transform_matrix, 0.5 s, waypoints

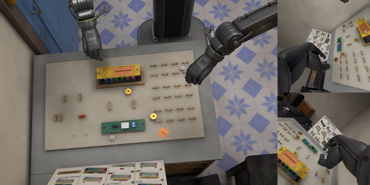R 425 -339 241, 24 4 -97, 96 15 24, 6, tips 15 26 91, 15 53 91, 5 36 62, -8 34 55, -18 33 50. L 543 -20 241, 19 -11 -98, -52 83 -20, 11, tips 12 -23 105, 13 -56 106, 5 -37 62, -8 -34 55, -18 -33 50. Base. Camera 961 -174 1364, -32 -3 -95, 7 100 -6
right matrix: -0.156 0.958 0.240 0.425 0.988 0.150 0.040 -0.339 0.002 0.244 -0.970 0.241; gripper: 0.006; thumb: 0.015 0.026 0.091; index: 0.015 0.053 0.091; middle: 0.005 0.036 0.062; ring: -0.008 0.034 0.055; little: -0.018 0.033 0.050
left matrix: -0.833 -0.520 0.190 0.543 -0.545 0.831 -0.113 -0.020 -0.099 -0.198 -0.975 0.241; gripper: 0.011; thumb: 0.012 -0.023 0.105; index: 0.013 -0.056 0.106; middle: 0.005 -0.037 0.062; ring: -0.008 -0.034 0.055; little: -0.018 -0.033 0.050
base: 0.000 0.000 0.000

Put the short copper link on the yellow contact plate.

right matrix: -0.152 0.959 0.240 0.426 0.988 0.147 0.039 -0.337 0.002 0.243 -0.970 0.166; gripper: 0.005; middle: 0.005 0.036 0.063; little: -0.018 0.033 0.049
left matrix: -0.837 -0.512 0.190 0.538 -0.537 0.836 -0.115 -0.019 -0.100 -0.198 -0.975 0.168; ring: -0.008 -0.034 0.056
